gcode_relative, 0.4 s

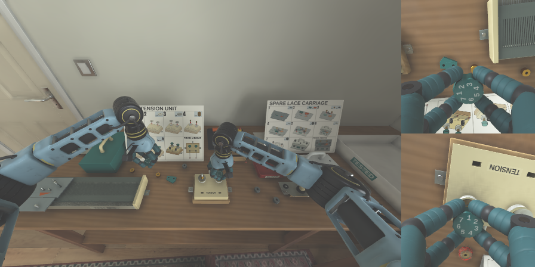R 466 -80 93, 0 0 -100, -20 98 0, 2, tips 20 -10 131, 19 8 129, -19 13 131, -19 -11 130. L 464 201 183, 0 -1 -100, 12 99 -1, 9, tips 19 13 131, 19 -13 130, -19 -13 131, -19 15 131. Base. Head 0 40. Camera 140 0 597, 76 0 -65, 0 -100 0

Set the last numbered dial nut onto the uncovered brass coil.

T1 G91 G1 X0.0 Y0.0 Z0.0 A0.0 B0.0 C0.0 S30.0
T1 M100 (thumb) -0.5 -16.8 -0.1
T1 M100 (index) 0.0 18.1 1.6
T1 M100 (middle) 0.0 15.7 0.5
T1 M100 (ring) 0.0 -16.8 0.9
T2 G91 G1 X-0.1 Y0.3 Z0.0 A0.0 B0.0 C0.0 S0.0
